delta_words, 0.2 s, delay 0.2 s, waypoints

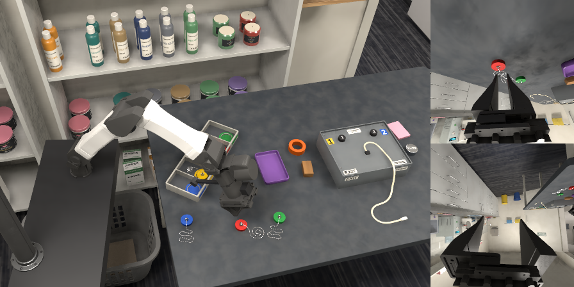R -155 1067 262, 85 52 9, -2 -14 99, 75. L 94 1193 760, 46 87 -18, 37 0 93, 19. Camera 1254, 2 76 65, 100 -3 0

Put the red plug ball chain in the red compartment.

R right 0 L right 4 down 3 near 6 cw 5
